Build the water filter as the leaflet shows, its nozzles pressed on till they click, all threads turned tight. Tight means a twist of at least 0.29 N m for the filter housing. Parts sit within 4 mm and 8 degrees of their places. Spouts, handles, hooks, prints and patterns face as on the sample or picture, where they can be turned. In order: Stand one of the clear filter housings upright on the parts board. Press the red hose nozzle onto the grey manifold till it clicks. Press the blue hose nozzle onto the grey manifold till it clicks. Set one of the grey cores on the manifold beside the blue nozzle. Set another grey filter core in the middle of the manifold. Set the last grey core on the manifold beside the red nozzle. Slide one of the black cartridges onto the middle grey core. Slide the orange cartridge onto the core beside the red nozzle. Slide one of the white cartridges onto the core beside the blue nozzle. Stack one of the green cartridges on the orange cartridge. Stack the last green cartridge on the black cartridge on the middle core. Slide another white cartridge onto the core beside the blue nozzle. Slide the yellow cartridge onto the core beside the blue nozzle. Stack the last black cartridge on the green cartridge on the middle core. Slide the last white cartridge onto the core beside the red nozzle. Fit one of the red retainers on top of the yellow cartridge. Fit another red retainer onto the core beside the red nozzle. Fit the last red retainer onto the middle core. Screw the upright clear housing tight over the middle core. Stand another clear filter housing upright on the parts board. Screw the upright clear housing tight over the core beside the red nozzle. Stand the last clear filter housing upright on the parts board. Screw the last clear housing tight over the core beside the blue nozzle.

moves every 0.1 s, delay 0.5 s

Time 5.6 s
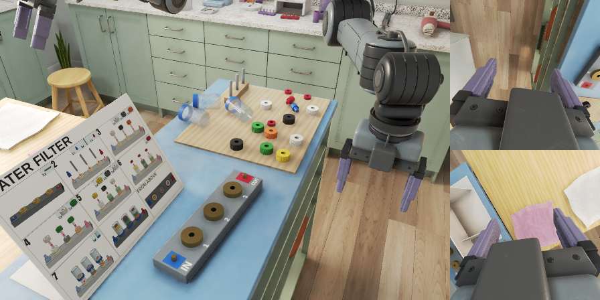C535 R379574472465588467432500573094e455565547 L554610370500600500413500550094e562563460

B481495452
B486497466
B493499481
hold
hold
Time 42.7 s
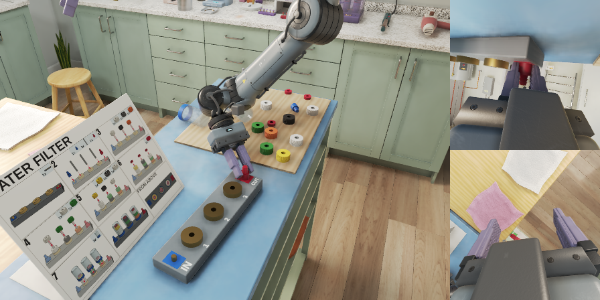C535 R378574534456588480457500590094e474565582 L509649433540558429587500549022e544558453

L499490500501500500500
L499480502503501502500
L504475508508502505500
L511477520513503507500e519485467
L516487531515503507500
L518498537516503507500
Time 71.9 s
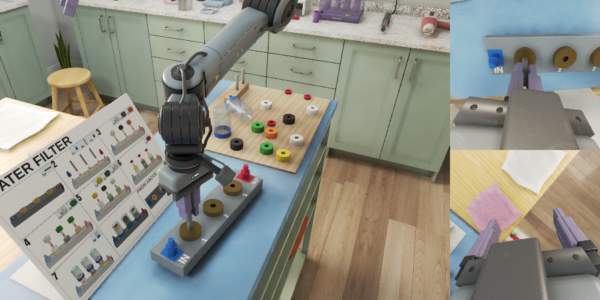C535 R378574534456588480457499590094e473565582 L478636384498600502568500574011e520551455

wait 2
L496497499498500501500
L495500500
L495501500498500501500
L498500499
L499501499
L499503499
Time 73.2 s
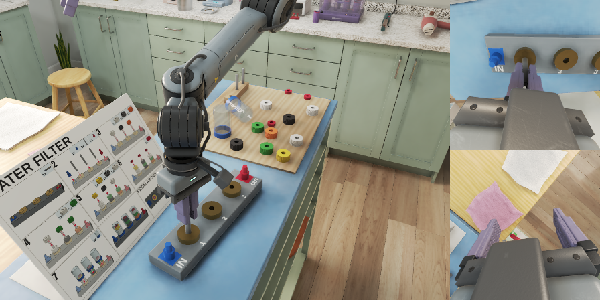C535 R378574534456588480457500590094e474565582 L477639384498600500567502574011e519551454

hold
hold
hold
L502509502
L501501500
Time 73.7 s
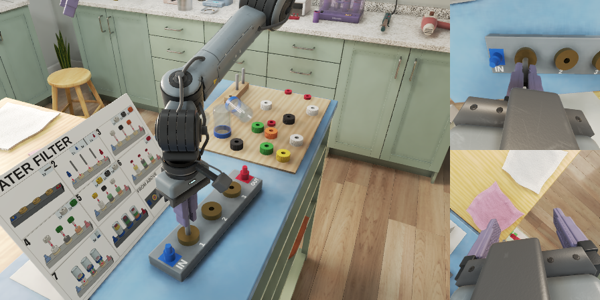C535 R378574534456588480457500590094e474565581 L476639384499600502567500574011e518549453

L501494500
L501488501
L500487500
hold
hold
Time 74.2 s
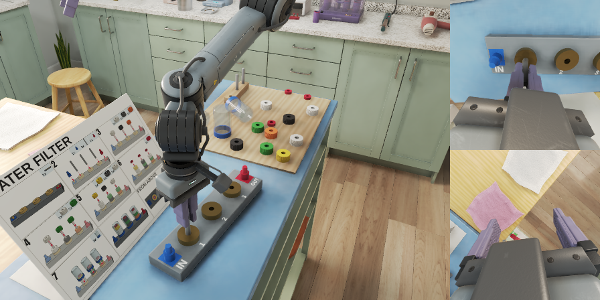C535 R378574534456588480457500591094e474565582 L476639384498600501568501574011e519550453

hold
L499498498
L499501498500500499500
L500504499
L501506500501500499500
L502508502501500498500
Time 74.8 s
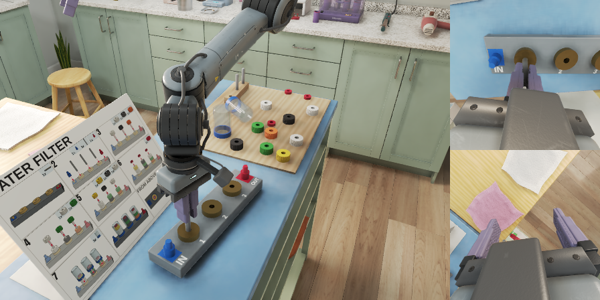C535 R378574534456588480457500590094e473565582 L477637385498600500568501574011e520552455

L503514504
L505519506500500499500
L506524507
L507524508500500500500
hold
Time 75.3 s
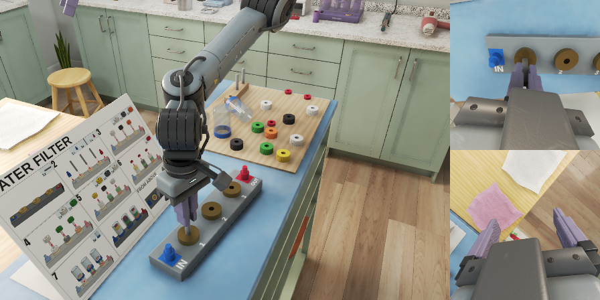C535 R378574534456588480457500590094e474565582 L477639384499600500567501574011e519550453

hold
L503509504499501500500e498499500
L501502500498501500521e498500502
L500500499
L499500499499500501500
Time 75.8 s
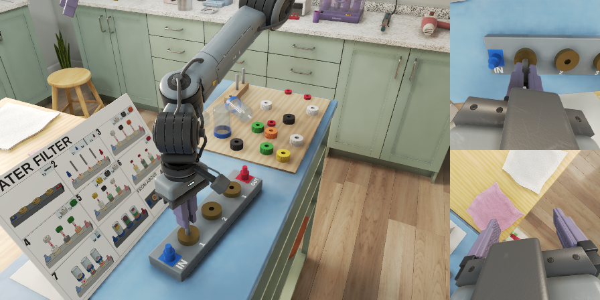C535 R378574534456588480457500590094e474565581 L476640384500600502567499574011e518549452

L500500499
hold
hold
hold
hold
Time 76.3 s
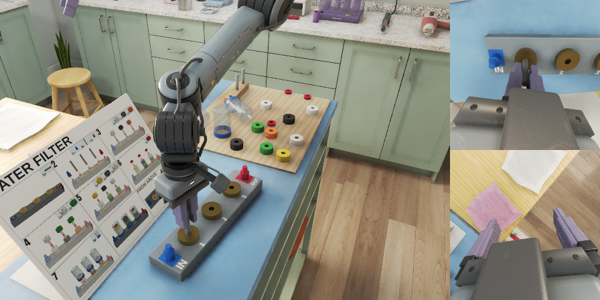C535 R378574534456588480457500590094e474565582 L476640383500600500568500574022e518549452

hold
hold
L500501502
L500502503
hold
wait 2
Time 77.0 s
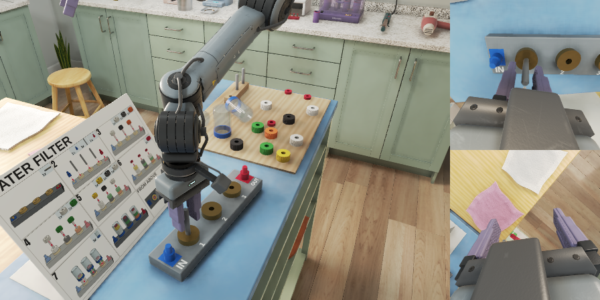C535 R378574534456588480457500590094e474565582 L476640384499600500568501574032e518549452

L501487500500499500500
L501474502500498499500
L503464512500496499500
L505460524500495500500
L506469539500495500500
L507482550501495500500
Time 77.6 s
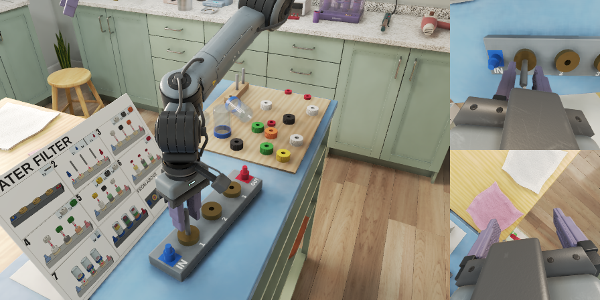C535 R378574534456588480457500590094e474565582 L476640384499600500568500574032e519550454

L509494556501495500500
L510500557501495500500
L510503556501495500500
L510503555501494499500
L510503556501494499500e536504513
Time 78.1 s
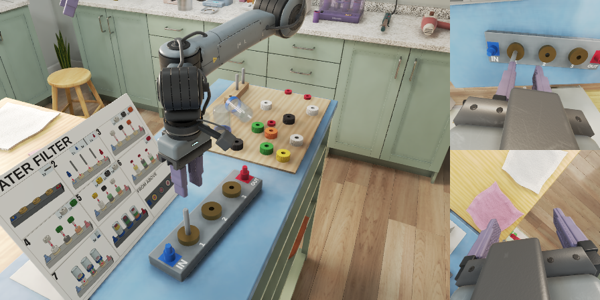C535 R378574534456588480457500590094e474565581 L479622397500600499561501579032e533559464

L510502556500495500500
L510502556501495500500
L509502555501495500500e528500506
L509502554500495500500e527499506
L510502555501495500500e524498503
